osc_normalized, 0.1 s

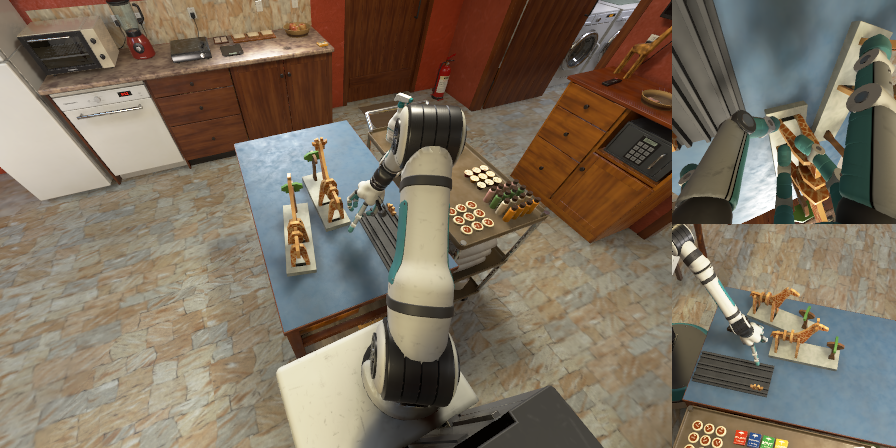R 616 -206 154, 22 32 -92, 84 43 34, 28, tips 0 -22 147, 109 -35 133, 13 18 147, -13 18 147, -113 -37 129. Base. Camera 13 154 929, 57 -26 -78, -41 -91 0

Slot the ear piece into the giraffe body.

[0.001, -0.048, -0.019, -0.062, -0.040, 0.082, 0.65, 0.000, 0.000, 0.000, 0.004, -0.001, -0.007, 0.000, 0.000, 0.000, 0.000, 0.000, 0.000, 0.000, 0.000, 0.000, 0.000, 0.000, 0.000]
